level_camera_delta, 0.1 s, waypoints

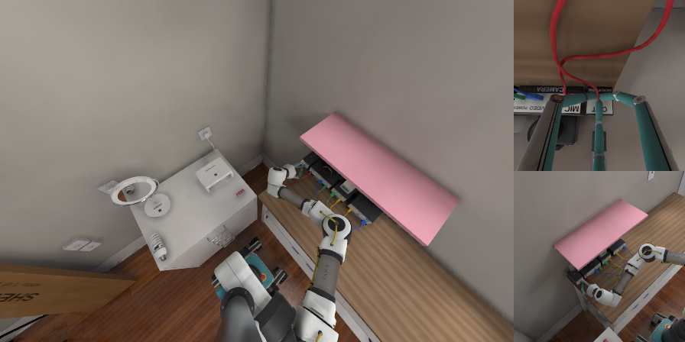R 279 960 527, 63 60 49, -31 -38 87, 6, tips 0 -9 200, 4 5 197, -12 6 199. Base. Camera 1759, 0 89 46, 100 0 0

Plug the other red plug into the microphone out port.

R499500498499500500499t500511496i492485495m500501500 B499499500
